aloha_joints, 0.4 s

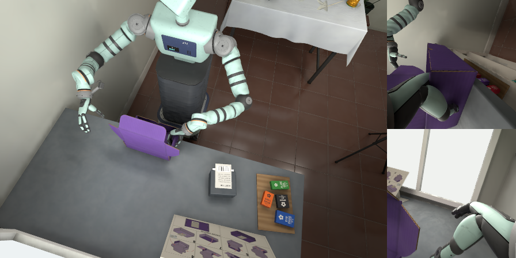R joints 57 50 -12 96 73 -73 68, 671 -218 999, 31 54 -79, 95 -13 28, 81, tips 12 -10 103, 18 89 104, 3 90 105. L joints 55 47 -36 99 84 -62 -38, 600 116 824, 57 -2 -82, 0 100 -3, 3, tips 6 -28 102, 16 -43 102, 1 -44 103. Torso joints 159. Base. Camera 991 272 1863, -44 -7 -90, -27 96 6
[0.955, 0.821, -0.627, 1.727, 1.473, -1.081, -0.671, 0.04, 0.006, -0.028, 0.102, 0.016, -0.043, 0.102, 0.001, -0.044, 0.103, 1.003, 0.872, -0.201, 1.677, 1.279, -1.280, 1.192, 1.00, 0.012, -0.010, 0.103, 0.018, 0.089, 0.104, 0.003, 0.090, 0.105, 0.159, 0.000, 0.000, 0.000]

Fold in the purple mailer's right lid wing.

[0.950, 0.802, -0.637, 1.694, 1.472, -1.069, -0.704, 0.00, 0.017, -0.062, 0.084, 0.017, -0.027, 0.093, 0.004, -0.034, 0.098, 1.140, 0.697, -0.220, 1.125, 1.619, -1.224, 0.876, 1.00, 0.012, -0.010, 0.103, 0.018, 0.089, 0.104, 0.004, 0.090, 0.105, 0.158, 0.000, 0.000, 0.000]
